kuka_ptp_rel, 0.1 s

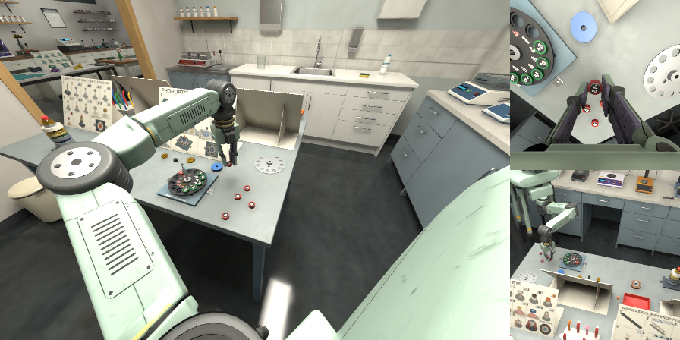R joints -16 110 86 84 71 96 -67, 717 -262 97, 0 0 -100, -4 -100 0, 22. Torso joints 613. Base. Head -34 40. Camera 226 -48 492, 63 -43 -64, -56 -83 0

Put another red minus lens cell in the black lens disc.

PTP_REL {A1 -0.35, A2 -0.16, A3 -0.98, A4 -1.19, A5 0.39, A6 1.28, A7 9.46}
GRIP(0.1)
